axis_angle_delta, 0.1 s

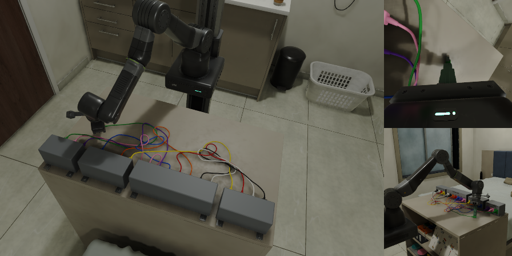R 586 -251 877, -36 -23 -91, -77 -48 42, 0. Base. Camera 1232 287 1739, -66 -15 -74, -30 95 7

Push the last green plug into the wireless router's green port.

position: 0.4 0.3 -0.3; rotation: 0.95 -0.32 0.00 0.1
base: 0.0 0.0 0.0
